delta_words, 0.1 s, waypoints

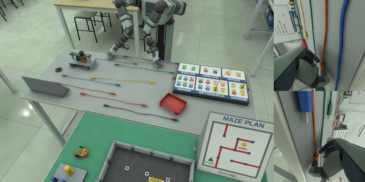R -284 919 1283, -66 72 23, -34 0 -94, 14, tips 15 21 91, 14 58 91, 5 37 62, -9 34 56. L 142 919 1130, 66 71 -22, 33 -1 95, 14, tips 14 -21 90, 14 -58 91, 5 -37 62, -9 -34 55. Base. Camera 925, -4 73 69, 100 5 0

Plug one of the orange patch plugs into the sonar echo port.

R right 1 down 6 away 1 tipaway 0 open 1t500500500i500500500m500500500r500500500 L down 6 tipleft 1 open 1t500500500i500500500m500500499r500500500 B500501500
